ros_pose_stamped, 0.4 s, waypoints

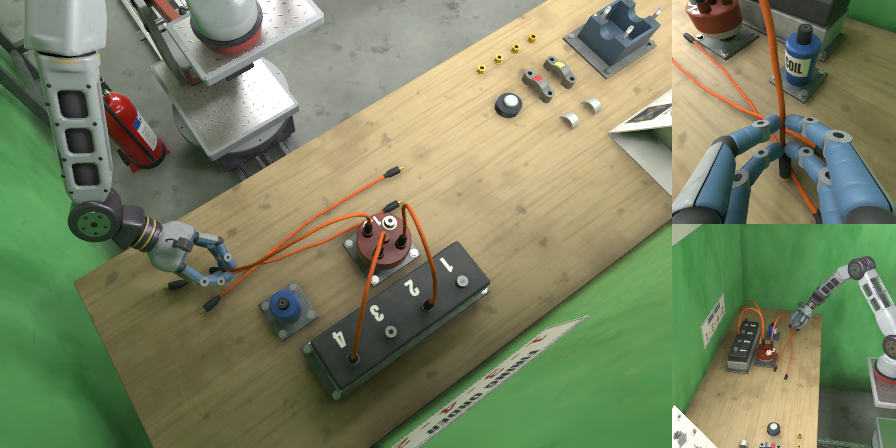R 830 -317 58, 55 44 -71, 62 -78 0, 3, tips 19 -10 146, 18 9 146, -18 7 148, -18 -8 147. Base. Camera 1145 -248 926, -29 18 -94, 56 83 -2
pose: {position: {x: 0.8298, y: -0.3172, z: 0.0577}, orientation: {x: -0.873, y: -0.306, z: -0.358, w: 0.124}}
gripper: {position: 0.0026}
thumb: {thumb_x: 0.0185, thumb_y: -0.0098, thumb_z: 0.1462}
index: {index_x: 0.0184, index_y: 0.0088, index_z: 0.1464}
middle: {middle_x: -0.0184, middle_y: 0.0075, middle_z: 0.1477}
ring: {ring_x: -0.0184, ring_y: -0.0081, ring_z: 0.1471}
base: {forward: 0.0000, left: 0.0000, turn_left: 0.000}

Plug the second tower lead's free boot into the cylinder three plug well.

pose: {position: {x: 0.8342, y: -0.3150, z: 0.0746}, orientation: {x: -0.871, y: -0.310, z: -0.359, w: 0.125}}
gripper: {position: 0.0000}
thumb: {thumb_x: 0.0185, thumb_y: 0.0384, thumb_z: 0.1054}
index: {index_x: 0.0184, index_y: -0.0481, index_z: 0.0824}
middle: {middle_x: -0.0184, middle_y: -0.0495, middle_z: 0.0807}
ring: {ring_x: -0.0184, ring_y: 0.0476, ring_z: 0.0826}
base: {forward: 0.0001, left: 0.0000, turn_left: 0.000}
